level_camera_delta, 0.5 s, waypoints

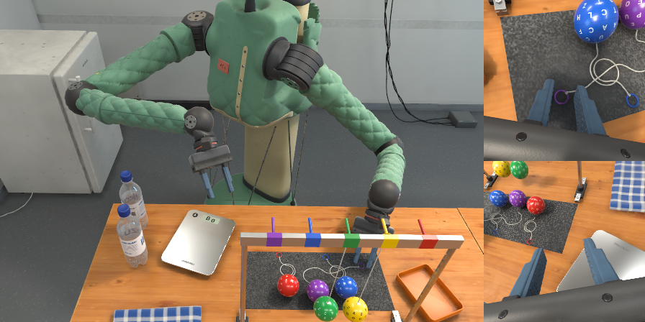R -50 749 744, 32 67 -67, -90 0 -43, 49. L 368 934 643, -28 76 -59, -90 0 43, 27. Camera 962, 1 65 76, 100 -1 0

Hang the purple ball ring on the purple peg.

R500500500 L500512500
